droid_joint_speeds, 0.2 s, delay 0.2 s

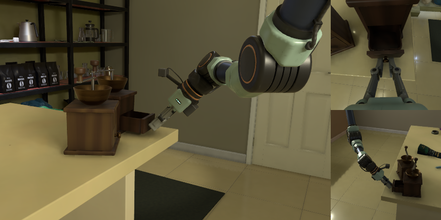R joints -38 31 59 39 -70 -68, 387 479 31, -9 68 -72, 99 14 1, 14. Torso joints 479. Base. Camera -424 31 276, 87 45 -21, 47 -88 3

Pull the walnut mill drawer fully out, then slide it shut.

[0.00, 0.00, 0.00, 0.00, 0.00, 0.00, 1.00, 0.000, 0.000, 0.000, 0.00]
